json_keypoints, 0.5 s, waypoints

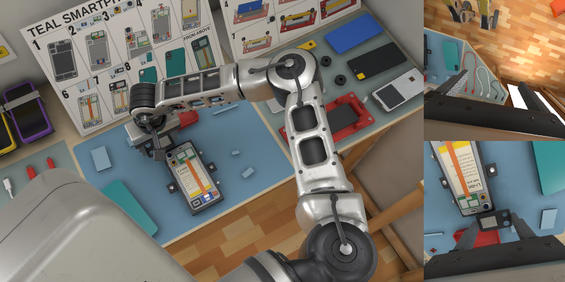R 473 -139 56, 1 0 -100, 7 100 0, 71. L 319 247 288, 0 0 -100, 0 100 0, 110. Base. Camera 72 -38 981, 33 -21 -92, -54 -84 0
{"right": {"points": [472.4, -138.8, 175.6, 469.8, -183.9, 55.6, 476.4, -93.6, 55.6]}, "left": {"points": [318.8, 247.5, 407.8, 318.7, 312.5, 287.7, 318.7, 182.5, 287.8]}, "base": [0.0, 0.0, 0.000]}

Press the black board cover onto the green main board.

{"right": {"points": [430.4, -171.9, 167.2, 427.0, -213.1, 47.2, 433.6, -130.9, 47.2]}, "left": {"points": [319.1, 247.0, 408.5, 319.1, 312.0, 288.5, 319.1, 182.0, 288.5]}, "base": [-0.2, 0.1, 0.000]}
